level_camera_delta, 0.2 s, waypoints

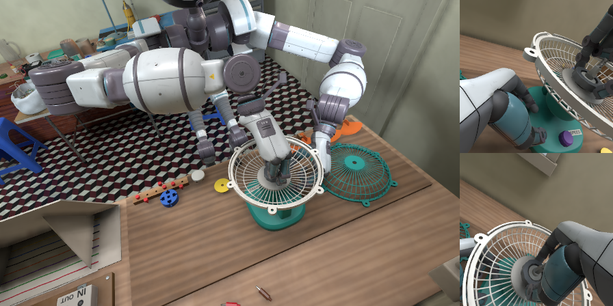R 51 482 368, 1 100 1, 31 0 -95, 27, tips 21 25 153, 22 90 155, 9 54 80. L 108 595 416, -78 60 -18, -33 -15 93, 19, tips 21 -31 153, 22 -86 155, 9 -54 93. Base. Camera 1454, -10 73 67, 99 13 0

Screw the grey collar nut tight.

R502502498500553501485t501512498i501489498m500501498 L502513499503500500509t500500500i494483501m500500500 B500500500
